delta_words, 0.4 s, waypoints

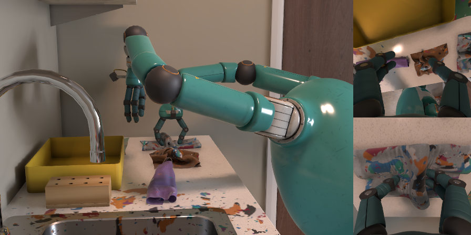R -25 392 1601, -2 100 -1, -98 -2 -18, 52, tips 0 -34 145, 12 35 146, -12 35 146. L -124 239 1325, -1 100 0, 22 0 98, 70, tips 0 44 146, 12 -43 147, -12 -43 147. Base. Camera 412, 0 18 98, 100 1 0

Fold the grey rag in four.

R down 3 tipaway 0 close 30t500515498i500486499m500485498 L right 0 open 1t500500500i500500500m500500500 B500500500
